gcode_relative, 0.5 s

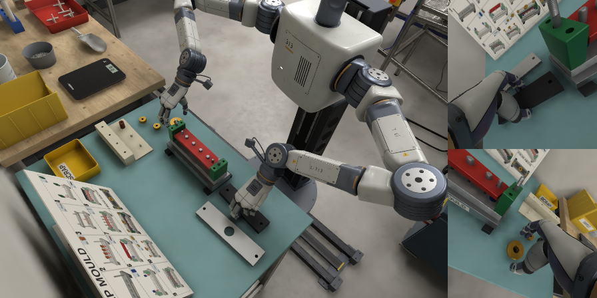R 490 -190 891, 0 0 -100, 98 17 0, 72, tips 15 3 124, 24 90 126, 6 90 126, -10 40 66, -21 39 60. L 471 233 865, 0 0 -100, -99 -16 0, 44, tips 15 -17 124, 24 -76 126, 6 -76 125, -10 -40 61, -21 -40 55. Base. Camera 784 535 1709, -36 -49 -79, -84 54 5

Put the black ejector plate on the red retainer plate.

T1 G91 G1 X0.0 Y0.0 Z0.0 A0.0 B0.0 C0.0 S71.8
T2 G91 G1 X-0.2 Y0.8 Z49.6 A0.0 B0.0 C0.0 S29.7
T2 M100 (middle) -0.6 -1.0 0.2
T2 M100 (ring) 0.2 -1.0 -2.2
T2 M100 (little) -0.7 0.0 -2.3
